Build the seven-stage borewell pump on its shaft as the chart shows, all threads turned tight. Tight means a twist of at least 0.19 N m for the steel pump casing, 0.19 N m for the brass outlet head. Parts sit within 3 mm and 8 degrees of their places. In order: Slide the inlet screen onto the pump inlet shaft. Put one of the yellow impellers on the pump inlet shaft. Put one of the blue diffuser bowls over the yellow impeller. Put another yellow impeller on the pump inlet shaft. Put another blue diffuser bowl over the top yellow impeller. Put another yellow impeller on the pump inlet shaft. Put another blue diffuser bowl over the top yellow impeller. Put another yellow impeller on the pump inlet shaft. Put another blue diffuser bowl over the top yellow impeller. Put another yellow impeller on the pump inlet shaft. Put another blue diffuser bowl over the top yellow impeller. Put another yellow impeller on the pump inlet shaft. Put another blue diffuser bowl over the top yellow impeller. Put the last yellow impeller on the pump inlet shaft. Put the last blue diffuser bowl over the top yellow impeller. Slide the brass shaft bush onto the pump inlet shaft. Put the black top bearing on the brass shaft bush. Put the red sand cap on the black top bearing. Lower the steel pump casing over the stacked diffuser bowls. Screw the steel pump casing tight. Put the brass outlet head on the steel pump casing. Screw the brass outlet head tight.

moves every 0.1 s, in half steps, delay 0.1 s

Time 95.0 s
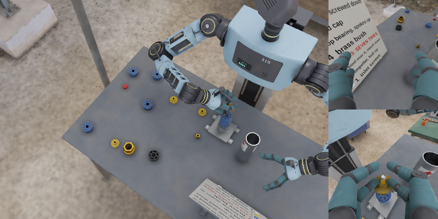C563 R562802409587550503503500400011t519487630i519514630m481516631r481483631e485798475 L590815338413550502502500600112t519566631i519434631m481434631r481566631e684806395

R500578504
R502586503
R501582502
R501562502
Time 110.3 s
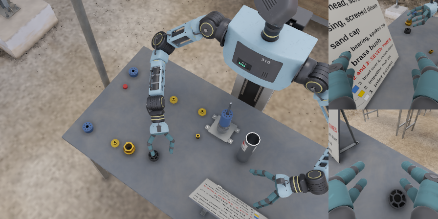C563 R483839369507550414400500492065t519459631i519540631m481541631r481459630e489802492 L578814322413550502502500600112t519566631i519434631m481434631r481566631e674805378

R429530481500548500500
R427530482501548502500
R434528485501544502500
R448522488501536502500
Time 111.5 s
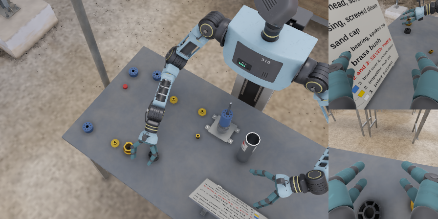C563 R462848364469550419407500536065t519459631i519541631m481541631r481459630e503816481 L578814322413550502502500600112t519566631i519434631m481434631r481566631e674805378

B501457498
B501447498
B501442497
B501441497
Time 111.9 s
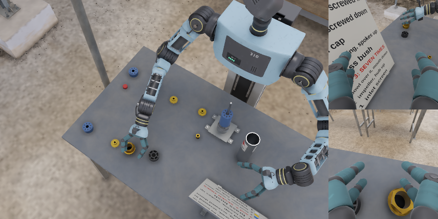C563 R448848374468550420407500537065t519459631i519541631m481541631r481459630e490816491 L564814331413550502503500600112t519566631i519434631m481434631r481566631e660805387

B501445497
B500453497
B500464498
B500479499
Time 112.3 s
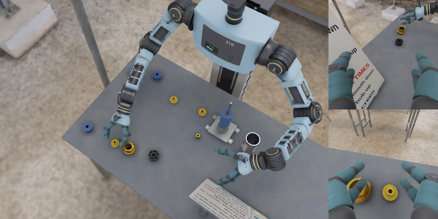C563 R429848388468550420407500537065t519459631i519541631m481541631r481459630e471816506 L545814344414550503503500600112t519566631i519434631m481434631r481566631e640805400

hold
hold
hold
hold
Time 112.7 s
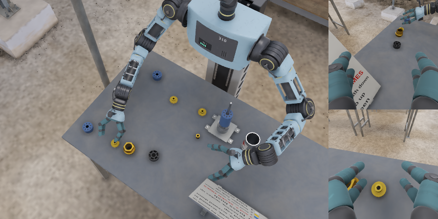C563 R422848393468550420407500538065t519459631i519541631m481541631r481459630e467816509 L538814349414550503504500600112t519566631i519434631m481434631r481566631e635805403

hold
hold
hold
hold
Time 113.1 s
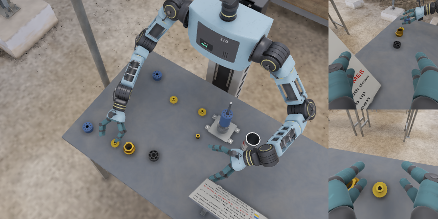C563 R423848393467550420407500538065t519459631i519541631m481541631r481459630e467816509 L539814348413550503504500600112t519566631i519434631m481434631r481566631e635805403

R508522497t500504500i500496500m500496500r500504500
R513544494t500513500i500488500m500487500r500513500
R515558493i500488500
R513556494t500512500i500488500m500488500r500512500
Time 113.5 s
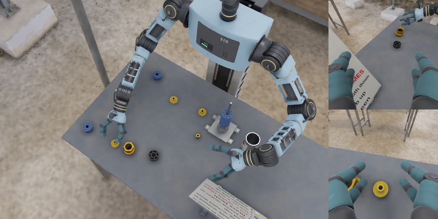C563 R424851392467550420407500538058t519463631i519538631m481538631r481462631e468817508 L539814348413550503504500600112t519566631i519434631m481434631r481566631e635805403

R511548498t500512500i500488500m500488500r500512500
R506538501t500512500i500488500m500488500r500511500
R502522503t500511500i500489500m500489500r500511500
Rt500502500i500497500m500497500r500503500
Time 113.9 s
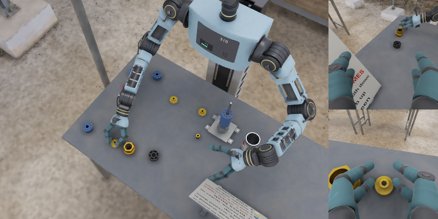C563 R426860391468550420407500538028t519479631i519523631m481523631r481477631e471819506 L539814348413550503504500600112t519566631i519434631m481434631r481566631e635805403

Rt500502499i500497499m500497499r500503499
R501500502t500501500i500499500m500499500r500500501
R500502500t500503499i500497499m500497499r500503499
Rt500502500r500502500
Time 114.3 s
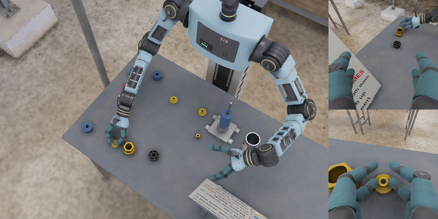C563 R426862391467550420407500538018t519484631i519518630m481518630r481482631e471819505 L539814348413550503504500600112t519566631i519434631m481434631r481566631e635805403

R499502503
R499500503i500499500m500498500
R499492503r500502500
R501480502t500501500i500499500
R502460503
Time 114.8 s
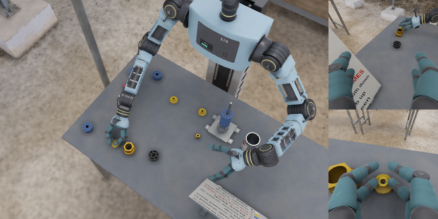C563 R426861391467550420407500538014t519485630i519516630m481517631r481483631e471819505 L539814348413550503504500600112t519566631i519434631m481434631r481566631e635805403

R505444504500496500500
R518428505498486501500
R533418508498472501500e439460538
R548416512500462500500
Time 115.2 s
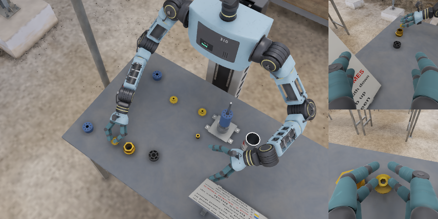C563 R427851391471550418406500534013t519486630i519515630m481517631r481483631e469818508 L539814348413550503504500600112t519566631i519434631m481434631r481566631e635805403

R560416517500456500500
R574420520501452497500
R587422521499450498500
R599426523499450498500
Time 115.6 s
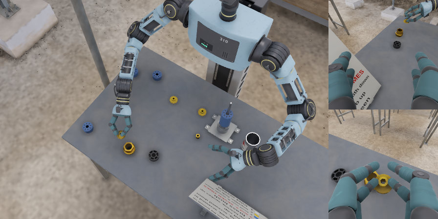C563 R438837394492550414400500509013t519486630i519515630m481517631r481483631e458808516 L539814348413550503504500600112t519566631i519434631m481434631r481566631e635805403

R609430526500452500500
R616434526500454500500
R621440528502456499500
R623442526501458497500
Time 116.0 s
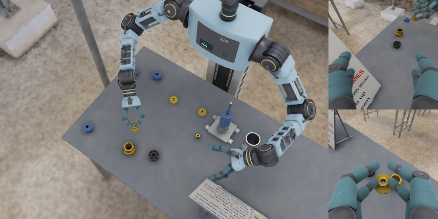C563 R457825398515550415402499482013t519486630i519515630m481517631r481483631e451800521 L539814348413550503504500600112t519566631i519434631m481434631r481566631e635805403

R623444526499458498500
R623444526499458498500
R624444528499458498500
R624444528501458497500
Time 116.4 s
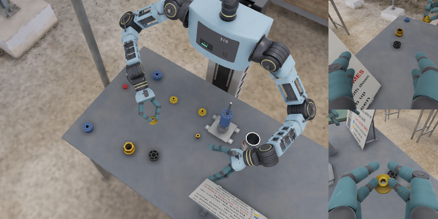C563 R478816402535550421409500459013t519486630i519515630m481517631r481483631e449798521 L539814348413550503504500600112t519566631i519434631m481434631r481566631e635805403

R625444525500458500500
R625446525500458500500
R623444526500458500500
R623444526499458498500
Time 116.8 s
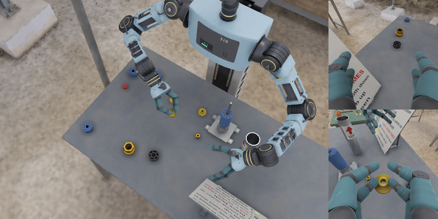C563 R500807406553550432421499438013t519486630i519515630m481517631r481483631e449798516 L539814348413550503504500600112t519566631i519434631m481434631r481566631e635805403

R623444526499460498500
R625444525499460498500
R625444525502460499500
R623444526502460499500
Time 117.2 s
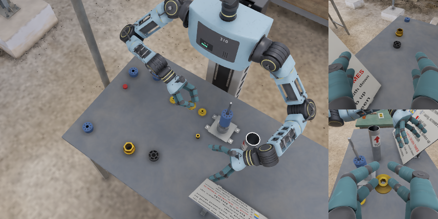C563 R519798410566550444435499424013t519486630i519515630m481517631r481483631e450801504 L539814348413550503504500600112t519566631i519434631m481434631r481566631e635805403

R618448525500460500500
R599456523499466498500
R577464518499474498500
R545478512499484498500
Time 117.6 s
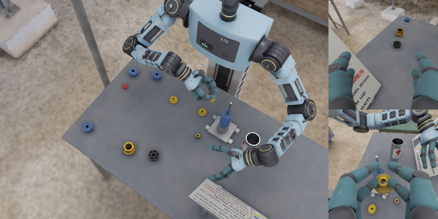C563 R541789415578550462456500410013t519486630i519515630m481517631r481483631e455801487 L539814348413550503504500600112t519566631i519434631m481434631r481566631e635805403

R521488508
hold
R500498504500500500500
hold
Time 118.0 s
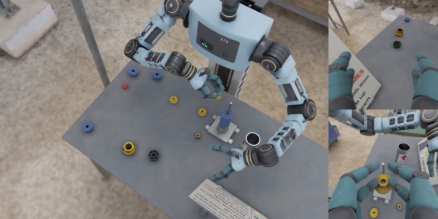C563 R545787416580550466461500408013t519486630i519515630m481517631r481483631e457800481 L539814348413550503504500600112t519566631i519434631m481434631r481566631e635805403

hold
R517500494
R536500486
R554500480
R562502478
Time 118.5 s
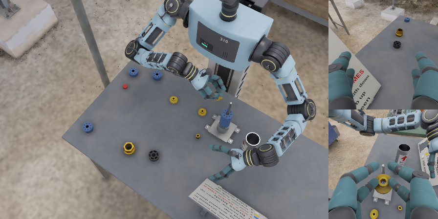C563 R548787415580550466461500408013t519486630i519515630m481517631r481483631e458800479 L539814348413550503504500600112t519566631i519434631m481434631r481566631e635805403

R562502478
R557504481499498498500
R539512487
R522520493
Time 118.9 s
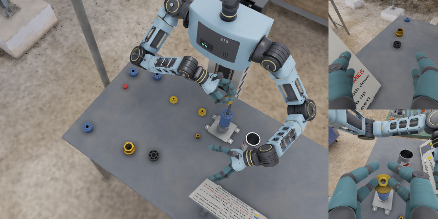C563 R558788410580550467461500408013t519486630i519515630m481517631r481483631e465800471 L539814348413550503504500600112t519566631i519434631m481434631r481566631e635805403

R507526500
R502530503
R499532503
R499530503
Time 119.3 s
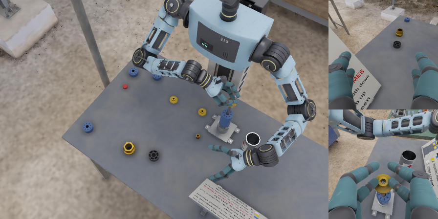C563 R561791409580550467462500408013t519486630i519515630m481517631r481483631e466802471 L539814348413550503504500600112t519566631i519434631m481434631r481566631e635805403

R499530503e494506513
R499530503
R499530503
R499534503
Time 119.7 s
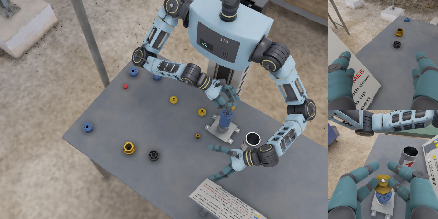C563 R561797409580550467462500408013t519486630i519515630m481517631r481483631e466803473 L539814348413550503504500600112t519566631i519434631m481434631r481566631e635805403

R500542504
R499552503
R499566503
R499574503
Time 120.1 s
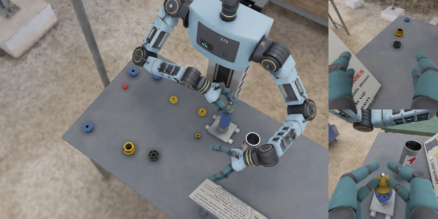C563 R561804409580550467462500408013t519486630i519515630m481517631r481483631e466806477 L539814348413550503504500600112t519566631i519434631m481434631r481566631e635805403

R499562503
R499544503
R499522503
hold
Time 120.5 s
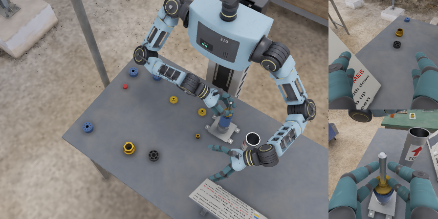C563 R561815409580549467462500408013t519486630i519515630m481517631r481483631e467809481 L539814348413550503504500600112t519566631i519434631m481434631r481566631e635805403

hold
hold
hold
Rt500499500
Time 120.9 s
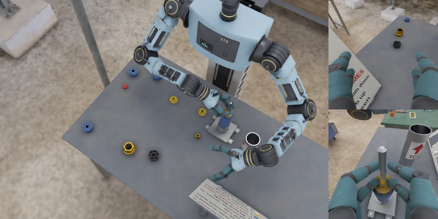C563 R561817409580550467462500408013t519486630i519515630m481517631r481483631e467810482 L539814348413550503504500600112t519566631i519434631m481434631r481566631e635805403

Rt500490503i500510503m500508502r500492502
Rt500471503i500528503m500526502r500474502
Rt500460500i500539501m500538500r500462500
Rt500467498i500534499m500534499r500466499
hold
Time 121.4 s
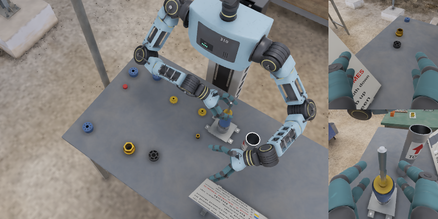C563 R561817409580550467462500408070t519455633i519542633m481542633r481458633e467809482 L539814348413550503504500600112t519566631i519434631m481434631r481566631e635805403

hold
hold
Rt500499500
R494498506
R485496510
